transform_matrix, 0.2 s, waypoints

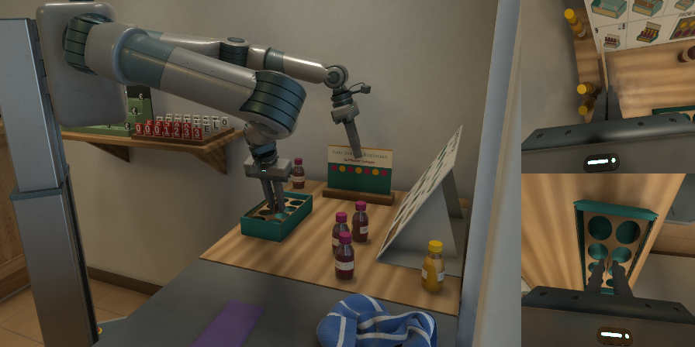R 515 -157 54, 25 23 -94, -68 73 0, 19. L 827 -79 156, 22 -21 -95, -70 -72 0, 2. Base. Camera 108 -1287 561, 29 90 -32, 95 -31 -4
right matrix: -0.687 -0.681 0.253 0.515 -0.639 0.732 0.235 -0.157 -0.345 0.000 -0.939 0.054; gripper: 0.019
left matrix: 0.683 -0.696 0.221 0.827 -0.663 -0.718 -0.215 -0.079 0.308 0.000 -0.951 0.156; gripper: 0.002
base: 0.000 0.000 0.000

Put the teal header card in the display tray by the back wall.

right matrix: -0.688 -0.681 0.252 0.515 -0.641 0.732 0.229 -0.156 -0.341 -0.004 -0.940 0.053; gripper: 0.026
left matrix: 0.683 -0.696 0.220 0.827 -0.662 -0.718 -0.216 -0.079 0.309 0.002 -0.951 0.156; gripper: 0.000
